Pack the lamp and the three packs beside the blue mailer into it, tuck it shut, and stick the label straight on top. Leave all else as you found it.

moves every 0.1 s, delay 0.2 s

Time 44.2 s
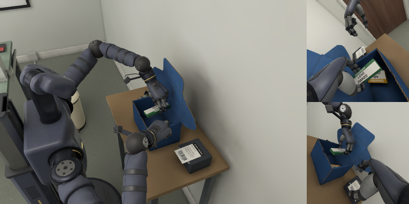C541 R510685406521593531550463578065t515506625i524586625m507587625r490540566l479539559e484681298 L513695457518598502449507586036t515479624i523428625m507428625r490457556l478458551e435655528

Lt500493499i500503500m500504499
hold
hold
Li500504499
L499502500
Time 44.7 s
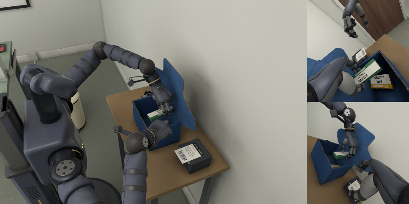C541 R510685406521593531550462578065t515506625i524586625m507587625r490540566l479539559e484681298 L515695455519598503451507587036t515479624i524428626m507428625r490457556l478458551e436655527

L499513500
L500526501
L500535501e502513504
L500539500500501500500e503513503
L500538500
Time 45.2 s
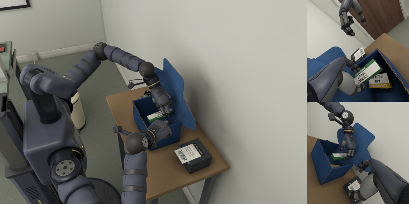C541 R510685406521593531550462578065t515506625i524586625m507587625r490540566l479539559e484681298 L515702455519598503451507587036t514479624i524429625m507428625r490457556l478458551e437659528

L499535500
L499530501t501492499
L499525501
L500519500
L500513500e502503499
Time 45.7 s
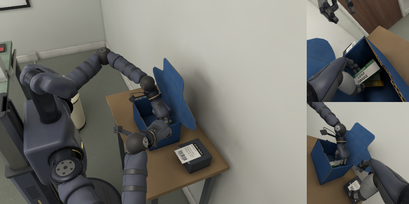C541 R510685406521593531550462578065t515506625i524586625m507587625r490540566l479539559e484681298 L515720455519598503451507587036t514479624i524429625m507428625r490457556l478458551e438665529

L500507500
hold
hold
hold
L500500500t501496499i500502499m500502499
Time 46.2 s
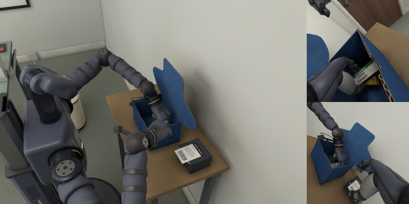C541 R510685406521593531550462578065t515506625i524586625m507587625r490540566l479539559e484681298 L515726455519598503451507587036t515479624i524428625m507428625r490457556l478458551e439667529

Lt500501500i500501500m500501500
Lt500502500i500498500m500498500
L499498500t500502500i500497500m500497500
L496486503t500503500i500496500m500496500
L493471506500501499500t500507500i500492500m500493500r500501502l500501501
L488461512500502497500t500514500i500485500m500486500r500502504l501503503e481486509
L483457517501504497500r500501503l501502505
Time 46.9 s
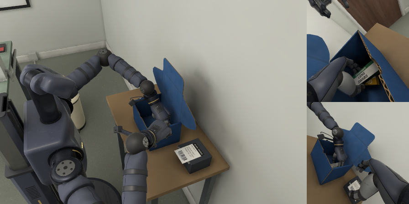C541 R510685406520593531550463578065t515506625i524586625m507587625r490540566l479539559e484681298 L514722456519598502452507587044t514483624i524425625m507424625r490457556l478458551e436665530

L480459525503506498500r500503504
L478464532504507499500r500501505l500500502
L477471537504508499500l500500502e469499515
L476476541504509498500m499499500r500499504e468501514
L475482544504510498500t501500500r500500502l500500502e467506514
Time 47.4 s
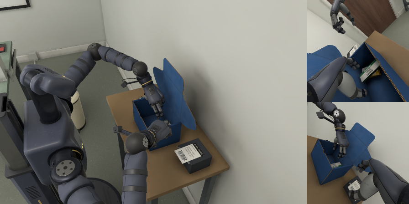C541 R510685406520593532550462578065t515506625i524586625m507587625r490540566l479539559e484681298 L505701469524597505461505592070t514496624i524411625m507411625r490461563l479461556e421661538

L475488546504510498500r500500501e467509513
L475495546504509498500l501500502
L475502546505509498500
L476513544506510498500
L478523541507510498500
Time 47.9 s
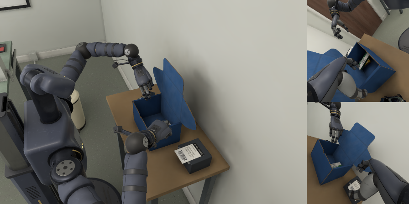C541 R510685406520593531550462578065t515506625i524586625m507587625r490540566l479539559e484681298 L491694493530595507477500597071t515496624i524411625m506411625r490460566l479461559e404667545

L483530532508509499500e479511504
L487533523508507500500
L492530515507506500500
L495524510506504501500
L498513506
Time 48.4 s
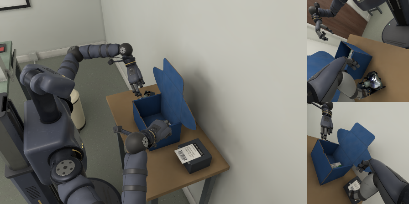C541 R510685406521593531550462578065t515506625i524586625m507587625r490540566l479539559e484681298 L482708510534593514493488599071t515496624i524411625m506411625r490460566l479461559e393674547

hold
hold
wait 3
Lt500501500i499498500m500499500r500500501
Lt500506501i499492501m500495501r500501514l500501504
Lt500512500i498488500m499489501r498489539l500500526
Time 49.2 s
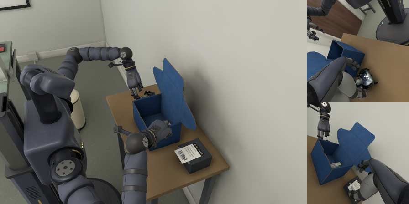C541 R510685406521593531550462578065t515506625i524586625m507587625r490540566l479539559e484681298 L481712513534593517496484599071t515496624i524410625m506411625r490460566l479461559e393675548

Lt500514498i498490499m498486500r497460553l497477546
Li498492498m498489499r496436539l491442539
Lr499452516l492437515
Lr501476500l496459496
Lm500499500r501488498l501487495
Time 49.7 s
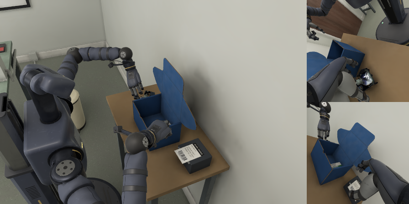C541 R510685406521593531550462578065t515506625i524586625m507587625r490540566l479539559e484681298 L481712513534593517496484599096t515510623i521397625m504396626r487424622l476438607e393674548

Ll501495497
hold
hold
L506512499500499500500t500497501i500503501m500503500r500503500l500501500
L513525499500498500500
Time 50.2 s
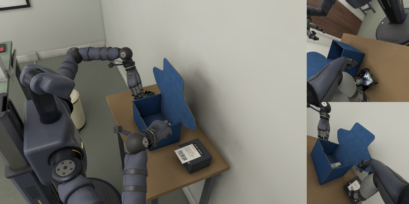C541 R510685406521593531550462578065t515506625i524586625m507587625r490540566l479539559e484681298 L481712513534593517496484599096t515512623i521394624m504394625r487393622l472397603e393674548

L516530499500497500500t500498501l499500500
L516528500
L513524500e512503499
L510518500
L506509500
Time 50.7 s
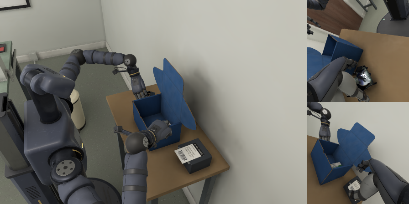C541 R510685406521593531550463578065t515506625i524586625m507587625r490540566l479539559e484681298 L488725512533593518493484598096t515510624i521397625m504397625r488396622l472400605e399678547

hold
hold
hold
hold
Lt500496500i500506500m500504500r500503500l500504502
Lt500488500i500514500m500512500r500511500l500511505
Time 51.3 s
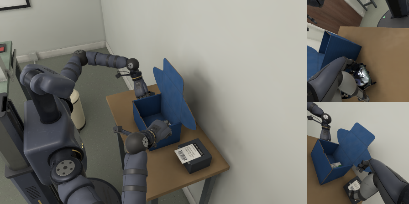C541 R510685406521593531550462578065t515506625i524586625m507587625r490540566l479539559e484681298 L490729512533593518493484598096t515510624i521397625m504397625r488396622l472400605e400678547

Lt500487500m500512500l500511504
Lt500488500i500512500m500512500r500511499l500510502
Lt500494500i500506500m500511500r500511500
Lt500499500i500501500m500505500r500505500
Lt500495500i500502500m500499500r500506500l500501500
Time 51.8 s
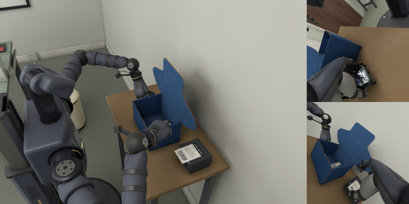C541 R510685406521593531550462578065t515506625i524586625m507587625r490540566l479539559e484681298 L490729512533593518493484598069t515496624i521413625m504413625r488412622l472415609e400678547

Lt500486500i500506500m500500499
Lt500478499i500510500m500503499r500502500
Lt500476499i500511500m500506500r500502500
Lt500477498i500513500m500506500r500503500l500501500
hold
Lt499478498l500501500
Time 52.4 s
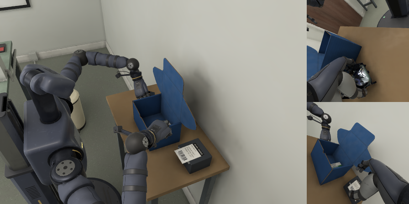C541 R510685406521593531550462578065t515506625i524586625m507587625r490540566l479539559e484681298 L490729512533593518493484598066t516494624i521413625m504413625r487414622l472415609e400678547

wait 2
L495487500500499499500
L491472500
L488458499499498498500
L488452498498496498500
L491451494499494497500e490486499
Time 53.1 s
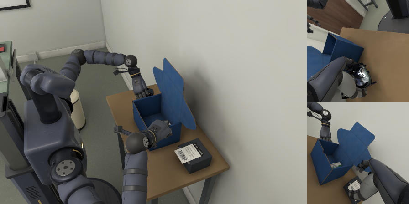C541 R510685406520593531550463578065t515506625i524586625m507587625r490540566l479539559e484681298 L487718512535592517491485598066t515493624i521413625m504413625r487414622l472417609e396676547

L496452488499493497500e497484498
L501453481500493498500e505482497
L506457475500493499500e514479495
L511466467500494500500
L516475461500495501500
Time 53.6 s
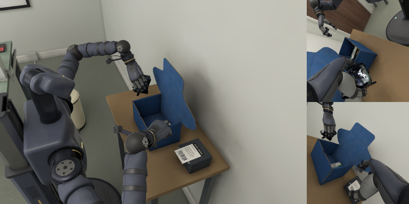C541 R510685406521593531550463578065t515506625i524586625m507587625r490540566l479539559e484681298 L486693505536591521478487597066t515493624i521413625m504413625r487414622l472417609e396667546

L519486456501496502500
L520494455501497502500e536479485
L518501459500498503500e533482484
L517503464500498502500e529486485
L514504472500499501500
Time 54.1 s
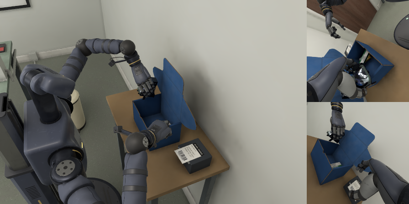C541 R510685406521593531550463578065t515506625i524586625m507587625r490540566l479539559e484681298 L495687482531592524472485595066t515493624i521413625m504413625r487414622l472417609e414656539

L511504479500499501500
L506502488t498478498m501507499r501504500
hold
hold
hold
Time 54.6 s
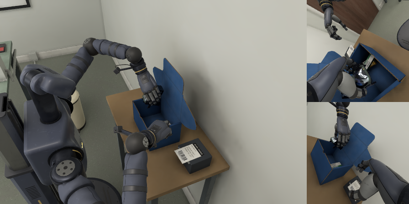C541 R510685406520593531550462578065t515506625i524586625m507587625r490540566l479539559e484681298 L500688473528593525470484594066t515493624i521413625m504413625r488413622l472417609e423653534

hold
L500513500
L499526500
L499535501e499512505
L500538501t500478498m500507499r500503500e499512505
